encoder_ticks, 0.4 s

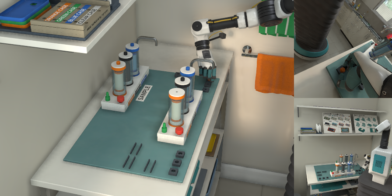R joints 12 51 51 87 -92 -114, 292 -542 835, 0 2 -100, 17 99 2, 15, tips 17 26 106, 17 68 107, 7 44 74, -10 40 66, -22 39 60. Torso joints 456. Base. Camera 1284 1123 1889, -33 -79 -51, -92 39 -1
2180,2634,2630,3038,1004,751,15,17,26,106,17,68,107,7,44,74,-10,40,66,-22,39,60,456,0,0,2048

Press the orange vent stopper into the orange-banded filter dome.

2180,2634,2631,3038,1005,751,6,17,31,106,18,59,108,7,44,74,-10,40,66,-21,39,60,456,0,0,2048
